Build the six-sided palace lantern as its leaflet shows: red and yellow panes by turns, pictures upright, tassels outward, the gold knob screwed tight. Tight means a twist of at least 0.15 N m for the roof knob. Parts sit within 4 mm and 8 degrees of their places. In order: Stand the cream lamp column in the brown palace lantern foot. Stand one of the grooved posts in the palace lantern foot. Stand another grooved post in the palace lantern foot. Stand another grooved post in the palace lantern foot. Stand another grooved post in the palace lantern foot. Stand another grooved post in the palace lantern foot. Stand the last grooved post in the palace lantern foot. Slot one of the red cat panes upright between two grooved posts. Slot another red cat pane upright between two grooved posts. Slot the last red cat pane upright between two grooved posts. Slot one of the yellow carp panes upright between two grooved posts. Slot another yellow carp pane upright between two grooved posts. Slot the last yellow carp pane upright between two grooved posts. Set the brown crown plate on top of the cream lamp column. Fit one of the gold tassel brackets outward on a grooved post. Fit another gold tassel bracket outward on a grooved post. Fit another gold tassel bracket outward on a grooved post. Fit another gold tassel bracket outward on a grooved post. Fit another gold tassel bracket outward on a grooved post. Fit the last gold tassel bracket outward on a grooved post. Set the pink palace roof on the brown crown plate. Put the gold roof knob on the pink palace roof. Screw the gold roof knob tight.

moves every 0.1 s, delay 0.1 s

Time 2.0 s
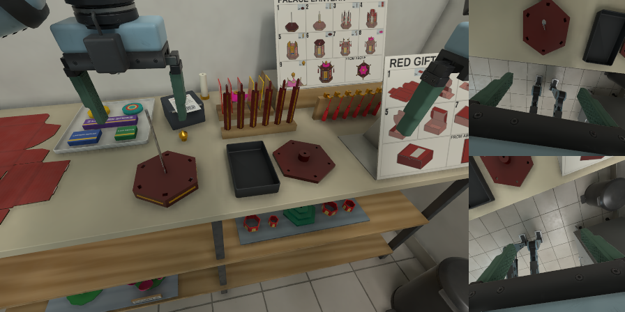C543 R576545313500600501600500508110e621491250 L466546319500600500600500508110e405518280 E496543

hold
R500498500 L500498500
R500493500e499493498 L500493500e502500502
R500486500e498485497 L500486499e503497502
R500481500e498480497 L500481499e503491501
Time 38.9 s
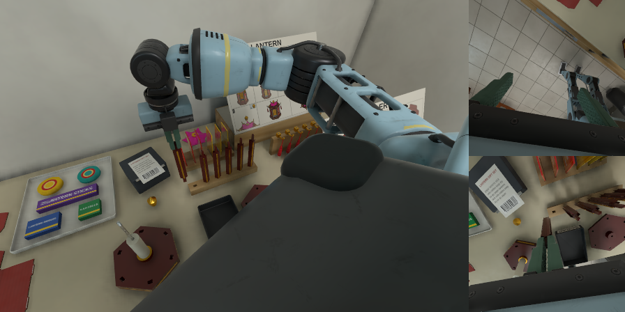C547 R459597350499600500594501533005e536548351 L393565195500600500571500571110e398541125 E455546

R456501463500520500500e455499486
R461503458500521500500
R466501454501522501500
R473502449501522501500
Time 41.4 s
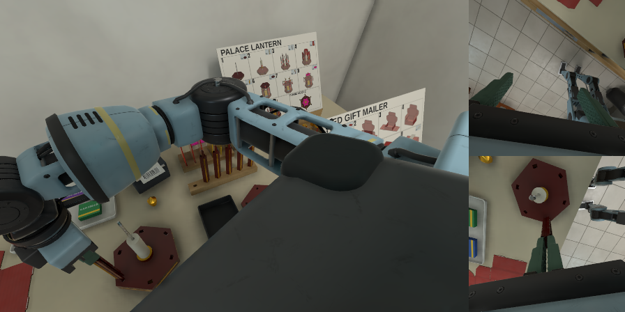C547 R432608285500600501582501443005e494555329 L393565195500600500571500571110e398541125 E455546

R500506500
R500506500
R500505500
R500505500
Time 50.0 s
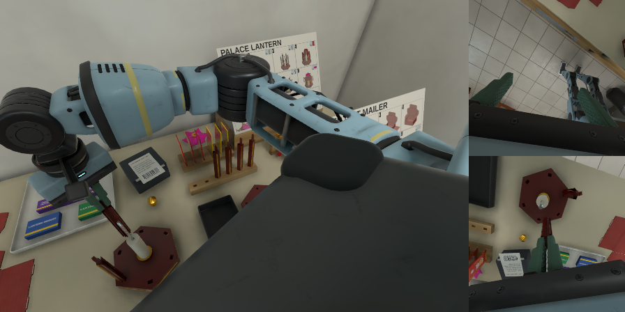C547 R430599307499600499447499415005e503548337 L393565195500600500571500571110e398541125 E455546

R486505484500467501500
R490509488500476501500
R494512494500486500500
R498512498500495500500
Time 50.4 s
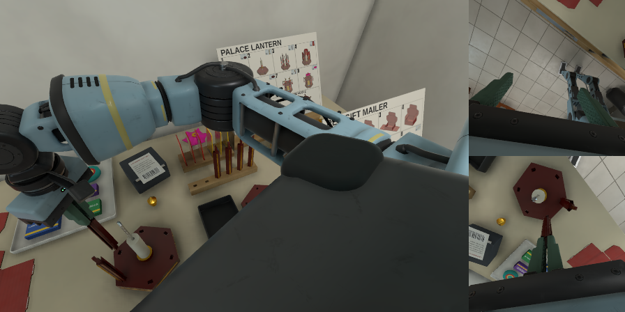C547 R424602301499600499489499401005e496549332 L393565195500600500571500571110e398541125 E455546

R500508499
hold
R500500500500500500500
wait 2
R500502501
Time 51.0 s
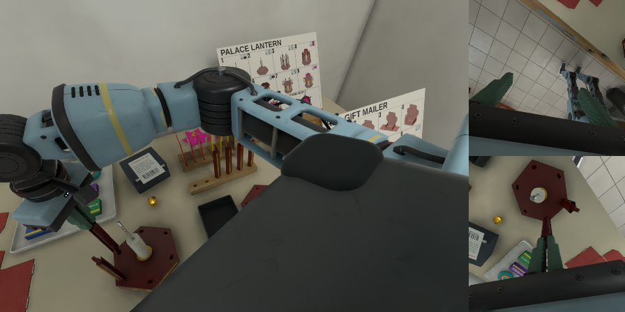C547 R424605300499600499491499400005e496551331 L393565195500600500571500571110e398541125 E455546

R500504501
R500505501
R500506501
R500506501
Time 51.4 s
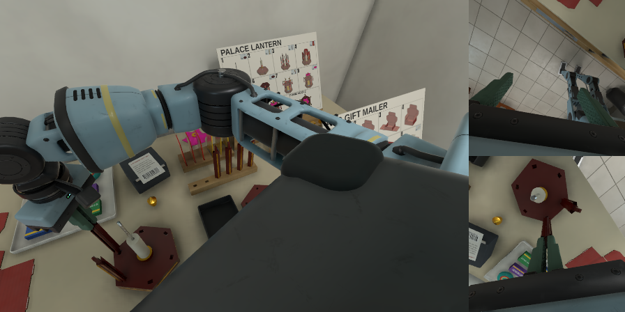C547 R424606301499600499491499400005e496551331 L393565195500600500571500571110e398541125 E455546

R500506501
R500505500
R500505500
R500505500
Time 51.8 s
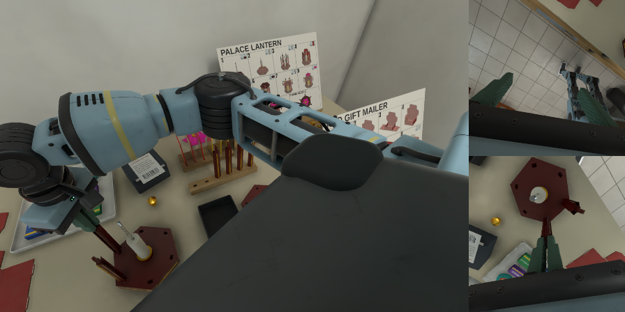C547 R424609301499600499491499400005e496553331 L393565195500600500571500571110e398541125 E455546

R500506500
R500506500
R500506500
R500505500
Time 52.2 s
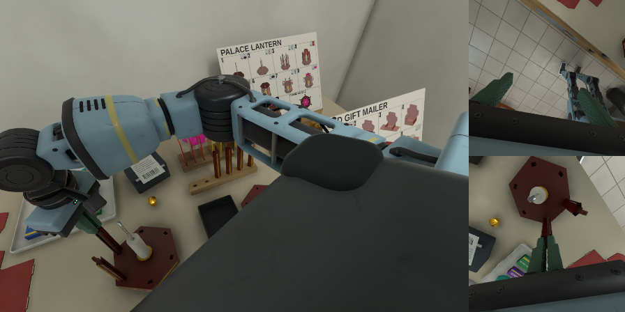C547 R424611301499600499491499400005e496554331 L393565195500600500571500571110e398541125 E455546

R500504500
R500502500
hold
hold
R500501500500500500519
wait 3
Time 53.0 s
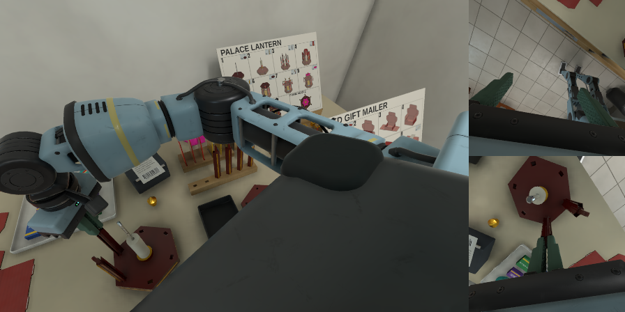C547 R424612301499600499491499400005e496555331 L393565195500600500571500571110e398541125 E455546

hold
hold
R500500500
hold
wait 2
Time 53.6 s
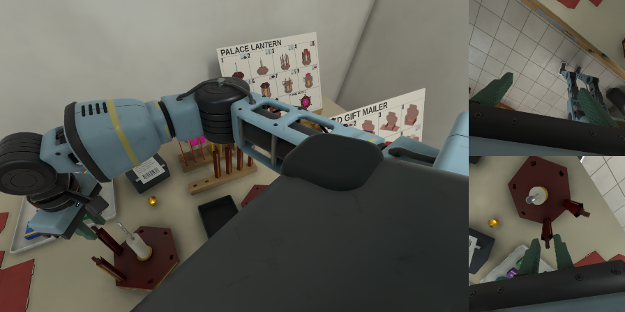C547 R424613301499600499491499400024e496555331 L393565195500600500571500571110e398541125 E455546

R500494500
R500486500
R500481501500501500500e500486502
R502480502500503500500
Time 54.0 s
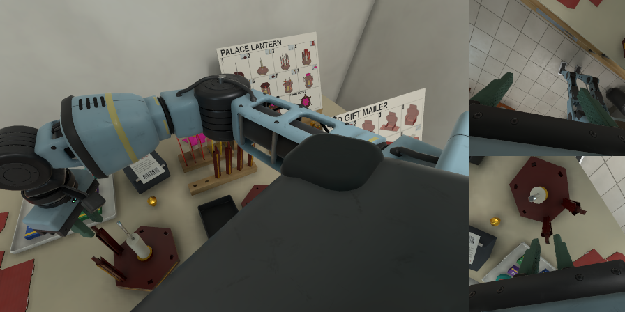C547 R424609301499600499491499400024e496554331 L393565195500600500571500571110e398541125 E455546

R506484506500511500500
R511490511500520500500
R516496516500530500500
R519499520500537499500
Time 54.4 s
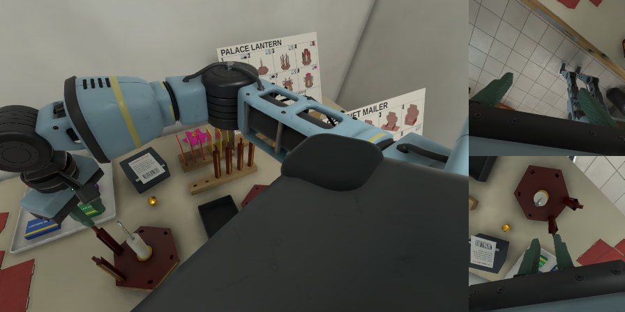C547 R428603304499600499469499405024e499550334 L393565195500600500571500571110e398541125 E455546

R521501522500541499500
R522500522500543500500e525499515
R523500523500544500500e526498515
R522500523500543500500
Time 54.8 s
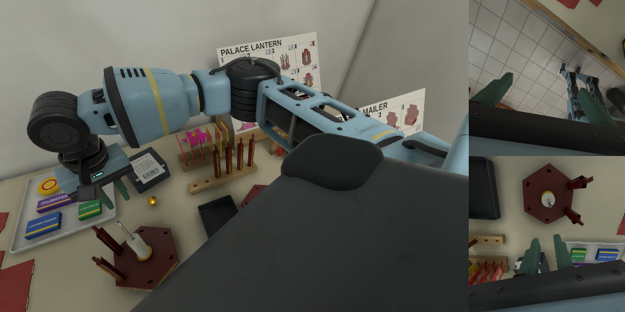C547 R437603314499600500418499442024e509550340 L393565195500600500571500571110e398541125 E455546

R522501522500543499500
R522499523500544499500
R523500523500544500500
R523501523500543500500e527499509
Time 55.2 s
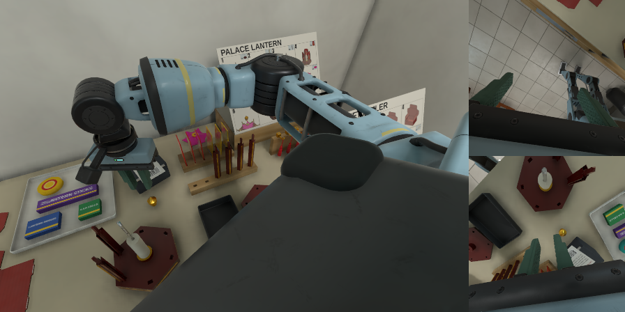C547 R447603324499600500400499505024e520551346 L393565195500600500571500571110e398541125 E455546

R522500523500543500500
R522500523500544500500
R523501522500544499500
R522500522500543499500
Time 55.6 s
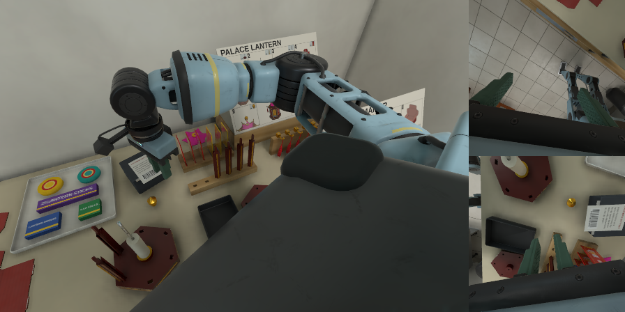C547 R457603335499600500425499566024e532551350 L393565195500600500571500571110e398541125 E455546

R522500523500543500500e525498504
R523500523500543500500e525497504
R522499523499544500500e524499502
R522500522499544500500e523500501
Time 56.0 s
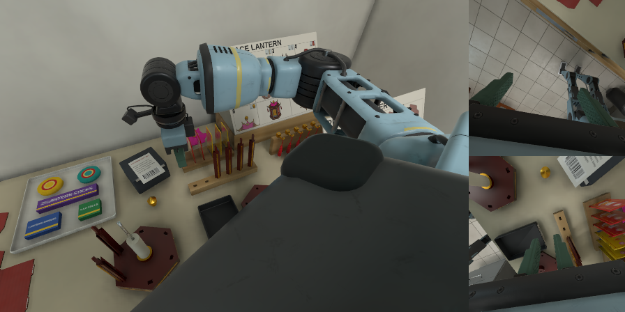C547 R467603345499600500482500598024e543551351 L393565195500600500571500571110e398541125 E455546

R522500523500543500500
R523502522500543499500
R522499523500543499500
R521500522500542500500
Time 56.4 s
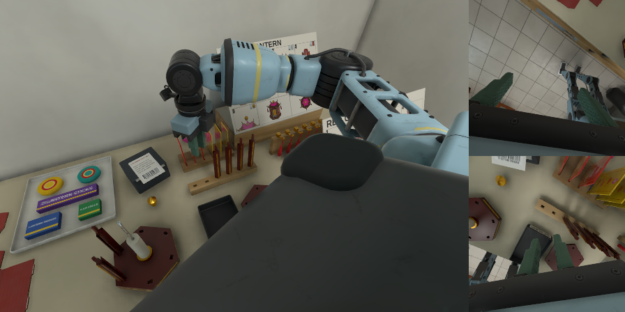C547 R477603355499600500547500588024e553551352 L393565195500600500571500571110e398541125 E455546

R520500520500538500500
R517500517500532500500e514497499
R511500512500523500500e509496499
R507500507500515500500
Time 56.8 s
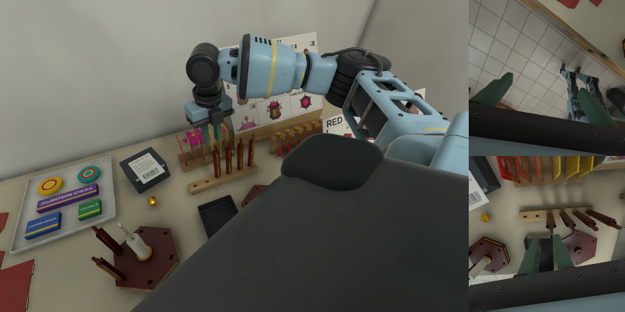C547 R485603363499600500585501552024e561551351 L393565195500600500571500571110e398541125 E455546

R503500503500507500500
hold
hold
hold
R500505500
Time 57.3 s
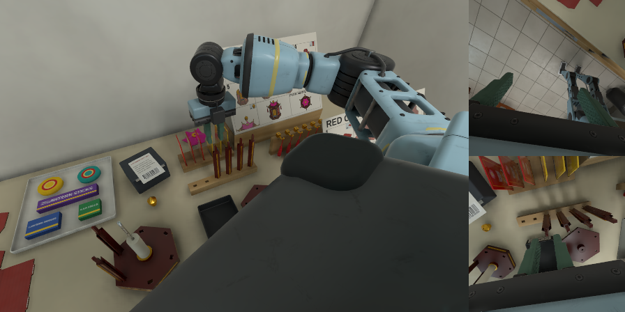C547 R486603365499600500590501543024e562551351 L393565195500600500571500571110e398541125 E455546

R500511500
R501517500
R501519500
R500518500
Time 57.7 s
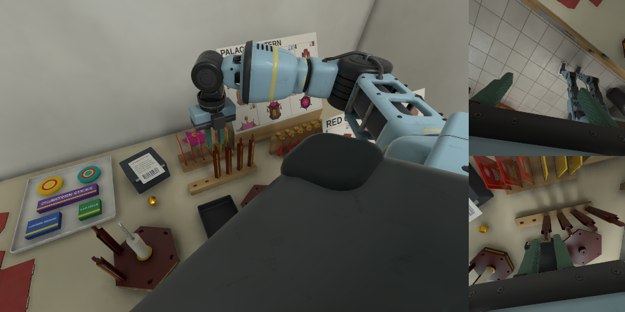C547 R486609365499600500590501544024e563553351 L393565195500600500571500571110e398541125 E455546

R500513500
R500507500
hold
hold
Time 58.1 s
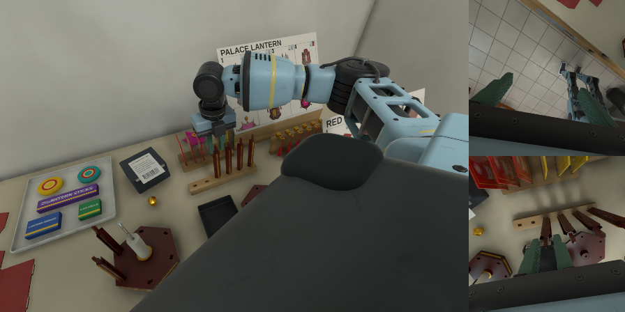C547 R486613365499600500590501544024e563555350 L393565195500600500571500571110e398541125 E455546

R500500500500500500476
hold
hold
hold
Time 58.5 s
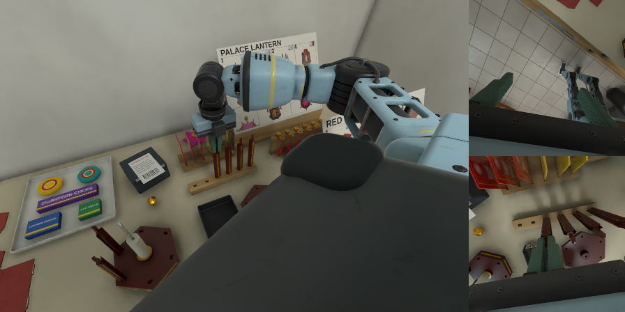C547 R486613365499600500590501544005e563555350 L393565195500600500571500571110e398541125 E455546

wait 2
R500493500
R500486500
R499478500
R498474497
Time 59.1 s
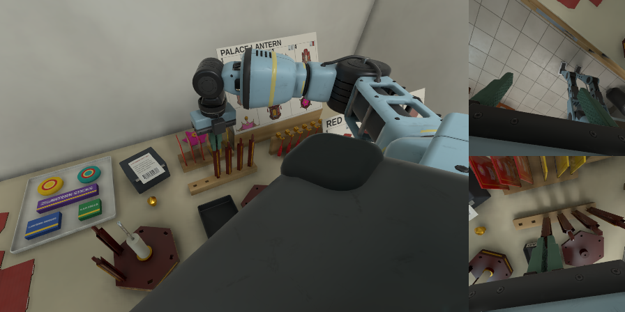C547 R486610365499600500590501544005e563554351 L393565195500600500571500571110e398541125 E455546

R495471488
R490474478e492489502
R483484465e485492503
R478494454500501499500e478498502
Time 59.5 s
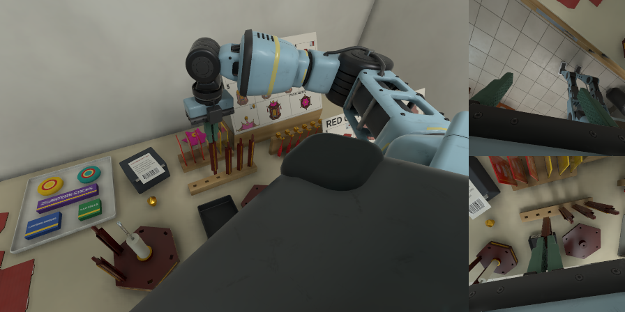C547 R484599359499600500590501544005e561550351 L393565195500600500571500571110e398541125 E455546

R476500449e473502502
R475501447e469502501
R475504446e465505499
R474501446e462503497
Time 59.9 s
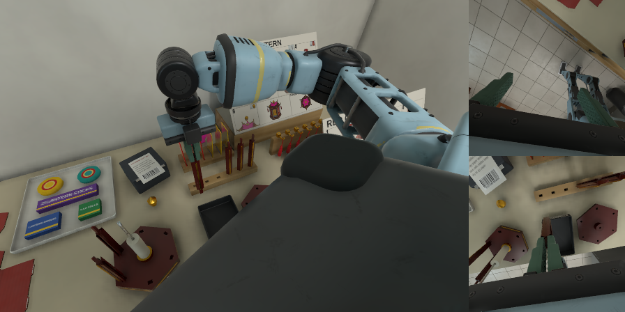C547 R474597337500600500590500543005e549550352 L393565195500600500571500571110e398541125 E455546

R475502446e458503494
R475503446e456504492
R475502447e454502488
R475503447
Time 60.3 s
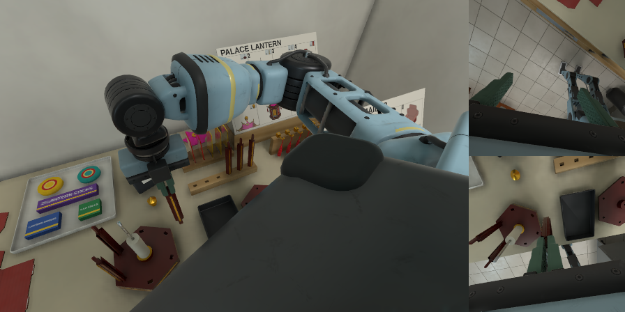C547 R462598313500600500590500543005e530551349 L393565195500600500571500571110e398541125 E455546

R476501449500500501500
R478503453
R483505463
R488509474500501500500
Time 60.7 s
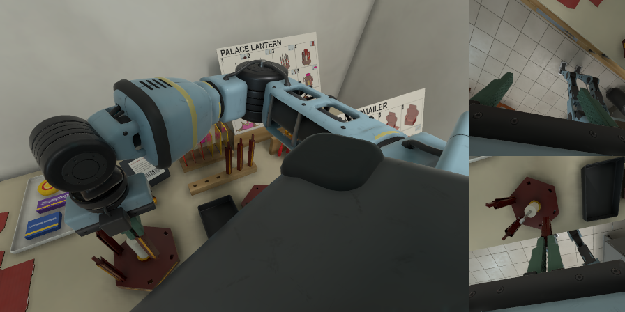C547 R452599291499600500590500543005e510553341 L393565195500600500571500571110e398541125 E455546

R494512487
R498513495
R500508499
hold
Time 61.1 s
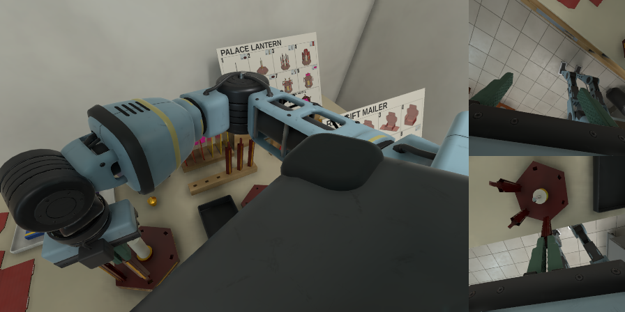C547 R449604284500600500591500542005e504556337 L393565195500600500571500571110e398541125 E455546

hold
R500500500
R500502500
R501504499
R501505499
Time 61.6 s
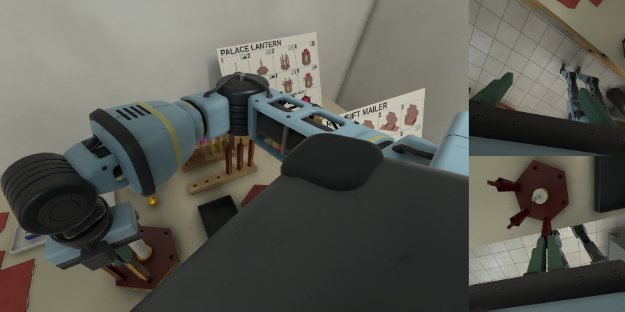C547 R449605284499600500591500542005e504556337 L393565195500600500571500571110e398541125 E455546

R501505499
R500505499
R500505500
R500505500
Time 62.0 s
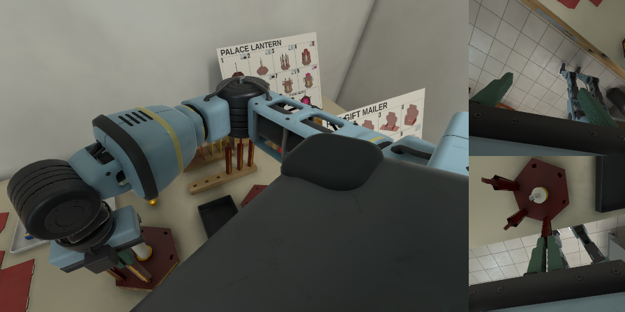C547 R449607283500600500591500542005e504558337 L393565195500600500571500571110e398541125 E455546

R500505500
R500506500
R500506500
R500505500
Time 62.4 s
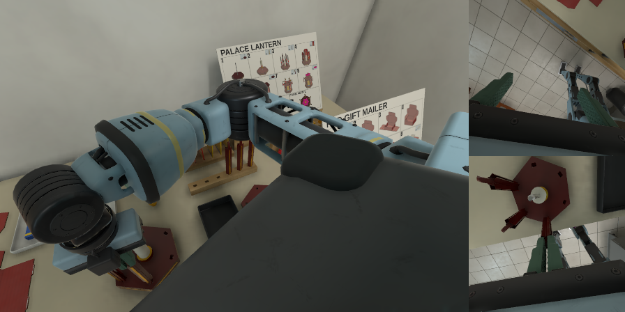C547 R449610283500600500591500542005e504559337 L393565195500600500571500571110e398541125 E455546

R500505500
R500505500
R500505500e500499501
hold
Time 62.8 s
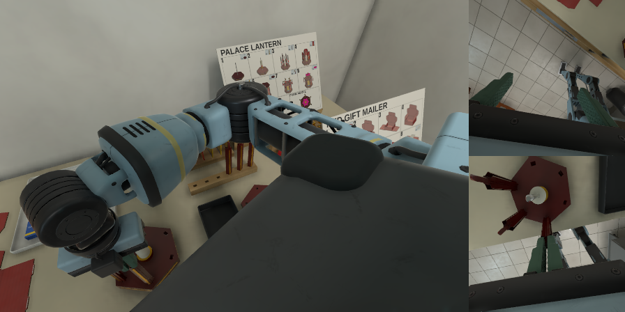C547 R449612283500600500591500542005e505560337 L393565195500600500571500571110e398541125 E455546

hold
hold
R500501500500500500519
hold
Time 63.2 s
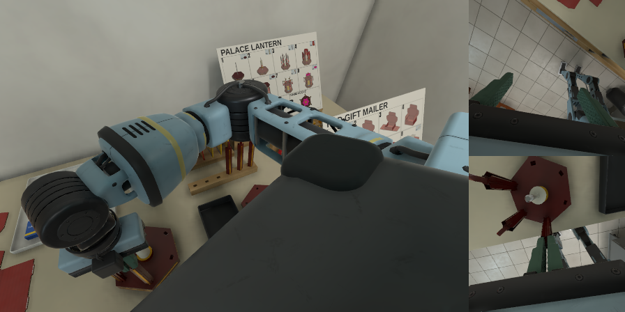C547 R449612283499600500591500542005e505559337 L393565195500600500571500571110e398541125 E455546

hold
hold
hold
hold
R500494500
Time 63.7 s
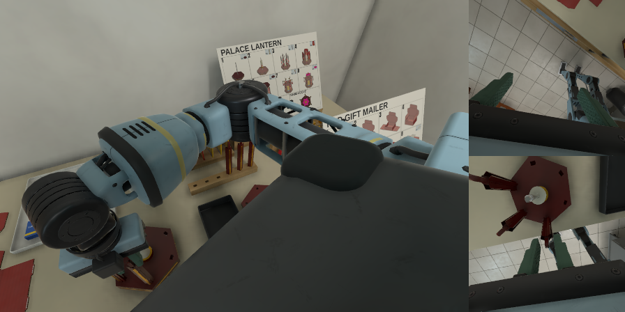C547 R449613283499600500591500542024e505559337 L393565195500600500571500571110e398541125 E455546

R500487501
R500480502
R502478504
R507484512
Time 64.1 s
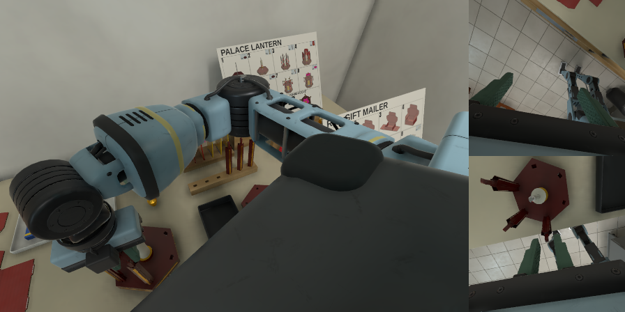C547 R449606283499600500591501542024e505557337 L393565195500600500571500571110e398541125 E455546

R513492523
R520497536
R525499545500499500500
R527500550e550496520
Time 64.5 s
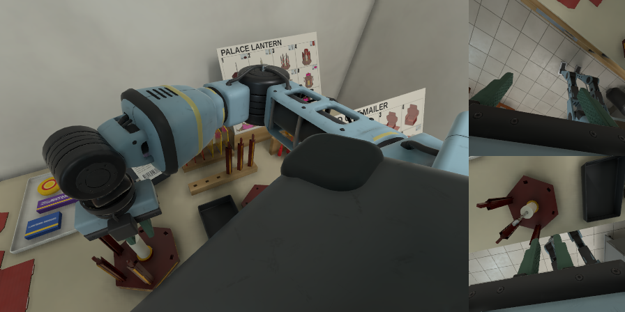C547 R456603296499600500591501542024e514554343 L393565195500600500571500571110e398541125 E455546

R528500551e551495516
R528500551e551496513
R528501551499500500500e549497509
R528501552e547496505
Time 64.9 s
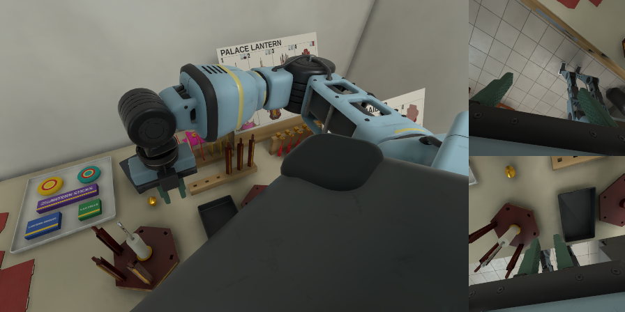C547 R468603318499600500590501543024e536553350 L393565195500600500571500571110e398541125 E455546

R528500552
R528500551
R528501551
R528500552
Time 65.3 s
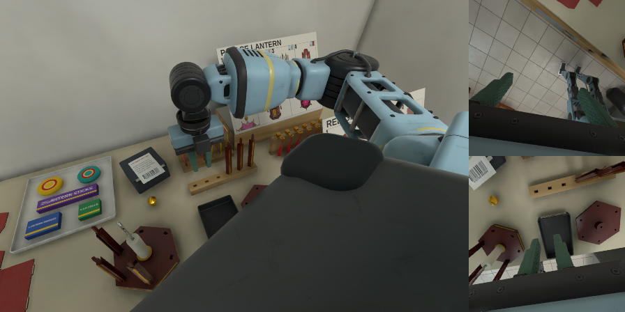C547 R481603342499600499590501543024e556552351 L393565195500600500571500571110e398541125 E455546

R527500551
R524500545500499500500
R520500538e514495497
R514500527
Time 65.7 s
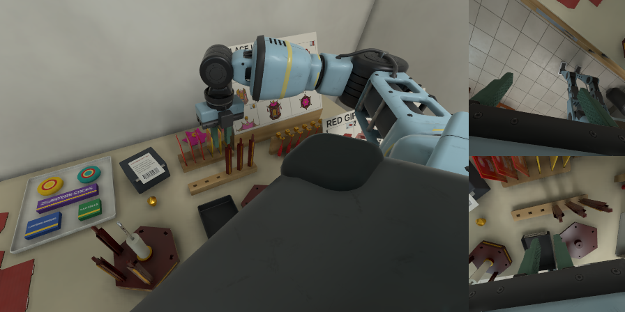C547 R492603363499600499590502544024e568551350 L393565195500600500571500571110e398541125 E455546

R509500517
R505501507
hold
R500500500
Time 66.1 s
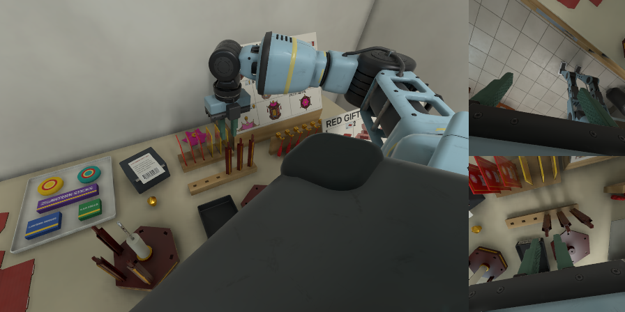C547 R496604369499600499590502544024e571550349 L393565195500600500571500571110e398541125 E455546

hold
R500501500
R500505500
R500511500
R500516500
R500519499
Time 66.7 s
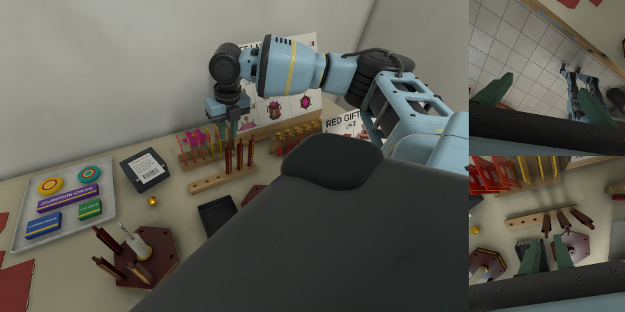C547 R496606369499600499590501544024e571551349 L393565195500600500571500571110e398541125 E455546

R500517499
R500513500
hold
R500502500
